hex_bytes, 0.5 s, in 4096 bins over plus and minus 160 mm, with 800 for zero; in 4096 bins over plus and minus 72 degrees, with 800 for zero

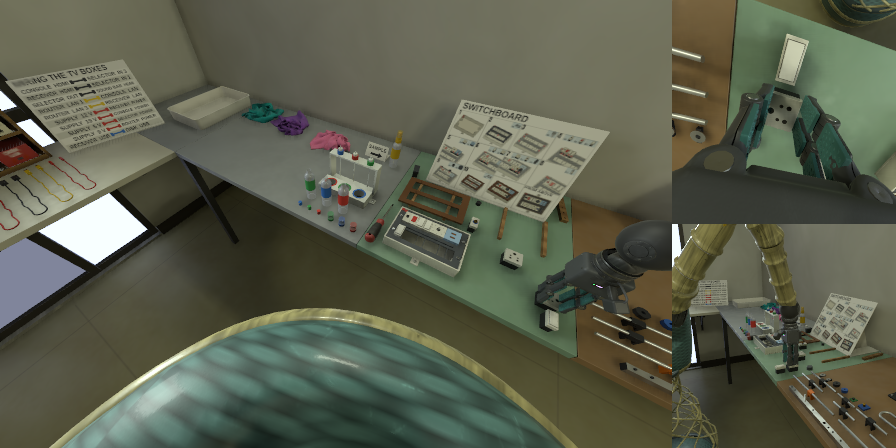R 552 552 215, 1 100 0, -84 1 55, 35. Base. Camera 602, 0 77 63, 100 0 0

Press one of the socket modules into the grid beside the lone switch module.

8088C872B803802790FF6800800800
